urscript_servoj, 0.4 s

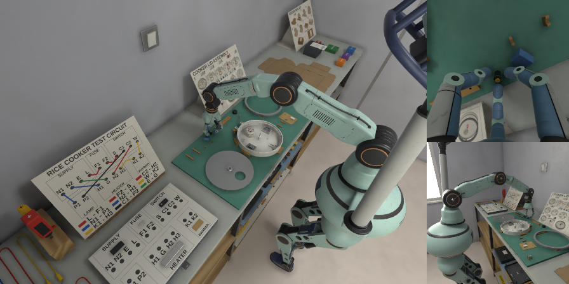R joints -7 61 53 -1 59 -22, 649 85 33, 0 0 -100, 86 50 0, 26, tips 0 -21 146, 18 11 147, -18 10 146. Torso joints 283. Base. Camera 98 824 967, 39 -55 -74, -79 -62 4
servoj([-0.1269, 1.0678, 0.9187, -0.0206, 1.0283, -0.3900])
rq_move(209)
set_thumb([0.000, -0.021, 0.146])
set_index([0.018, 0.011, 0.147])
set_middle([-0.018, 0.010, 0.146])
set_torso([0.283])
set_base([0.000, 0.000, 0.0000])

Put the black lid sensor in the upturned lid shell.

servoj([-0.1270, 1.0662, 0.9212, -0.0208, 1.0266, -0.3899])
rq_move(222)
set_thumb([0.000, -0.017, 0.146])
set_index([0.014, 0.008, 0.147])
set_middle([-0.015, 0.008, 0.146])
